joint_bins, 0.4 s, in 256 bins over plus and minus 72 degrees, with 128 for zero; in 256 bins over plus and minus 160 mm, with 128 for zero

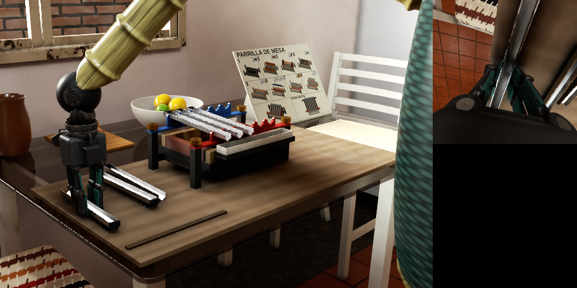R joints 118 -16 23 77 -18 -44 49, 795 148 62, -3 0 -100, -18 -98 0, 22. Torso joints 626. Base. Camera -75 756 515, 62 -73 -30, -76 -65 2

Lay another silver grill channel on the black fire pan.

131 131 131 131 125 126 124 0 128 128 128 128
